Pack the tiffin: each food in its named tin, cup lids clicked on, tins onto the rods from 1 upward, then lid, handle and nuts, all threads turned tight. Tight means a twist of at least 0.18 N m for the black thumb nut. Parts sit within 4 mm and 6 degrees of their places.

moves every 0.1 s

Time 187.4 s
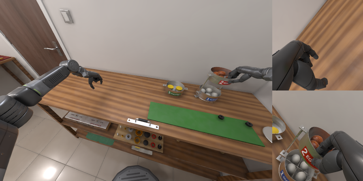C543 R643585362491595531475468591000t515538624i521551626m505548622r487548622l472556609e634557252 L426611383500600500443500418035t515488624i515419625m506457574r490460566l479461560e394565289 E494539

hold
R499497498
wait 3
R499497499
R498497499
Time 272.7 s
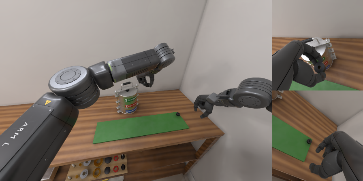C533 R580588332500600501490499600017t515525624i515571626m506543575r490540566l479539559e632543247 L516567369516597518572501431023t516473624i524436625m506435625r490458558l479459552e457535306 E499529

B516501555
L498501502 B520501564
B520501567
B519501565
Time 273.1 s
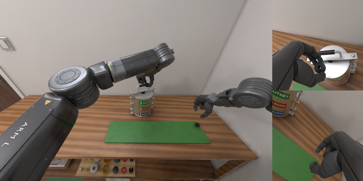C533 R580589331500600500490500600017t515525624i515571626m506543575r490540566l479539559e632542246 L516568369517597518572500431023t516473624i524436625m506435625r490458558l479459552e457535304 E499529

B516501556
B513501544
B508500528
hold
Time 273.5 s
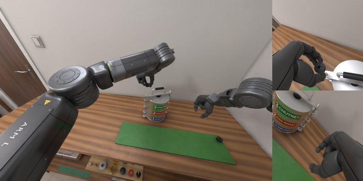C533 R580588331500600500490500600017t515525624i515571626m506543575r490540566l479539559e633543245 L516567368517597518572500431023t516473624i524436625m506435625r490458558l479459552e457534304 E499529

hold
hold
hold
hold
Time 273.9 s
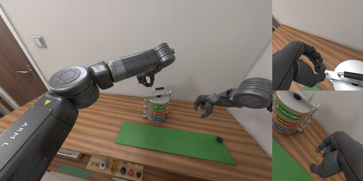C533 R580588331500600501490499600017t515525624i515571626m506543575r490540566l479539559e632543246 L516567369517597518572501431023t516473624i524436625m506435625r490458558l479459552e457535305 E499529

hold
hold
hold
L499500498
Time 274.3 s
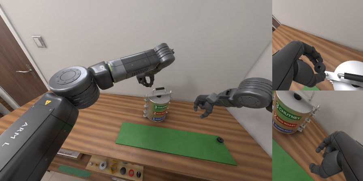C533 R580589331500600500490500600017t515525624i515571626m506543575r490540566l479539559e633542246 L516568369517597518572500431023t516473624i524436625m506435625r490458558l479459552e457535304 E499529

L499511498
L499522499
L499526499
L499523499500499500500
